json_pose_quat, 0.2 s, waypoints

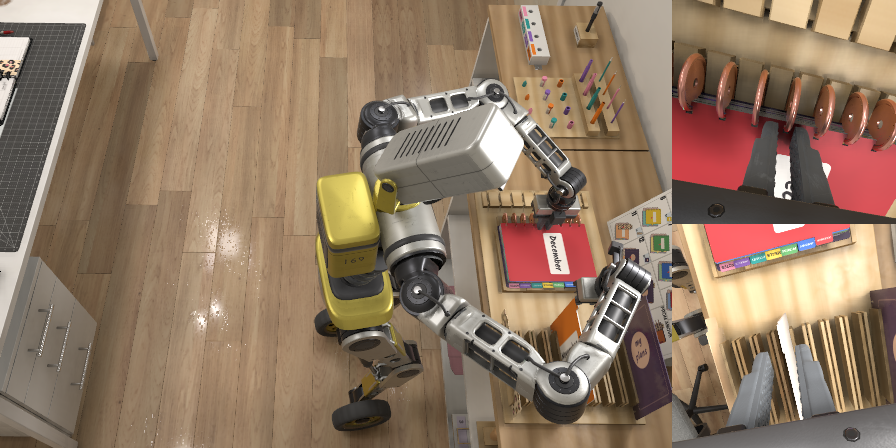R 434 -232 1044, 4 21 -98, 98 -19 0, 20. L 508 67 853, 0 1 -100, 98 -18 0, 12. Base. Camera -236 -669 2310, 11 50 -86, 98 -19 1
{"right": {"position": [0.434, -0.232, 1.044], "rotation": [0.067, -0.767, -0.633, -0.083], "gripper": 0.020}, "left": {"position": [0.508, 0.067, 0.853], "rotation": [0.001, -0.770, -0.638, -0.003], "gripper": 0.012}, "base": [0.000, 0.000, 0.000]}

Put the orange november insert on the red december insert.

{"right": {"position": [0.430, -0.260, 1.024], "rotation": [0.068, -0.767, -0.632, -0.082]}, "left": {"position": [0.509, 0.075, 0.869], "rotation": [-0.001, -0.770, -0.638, 0.002]}}
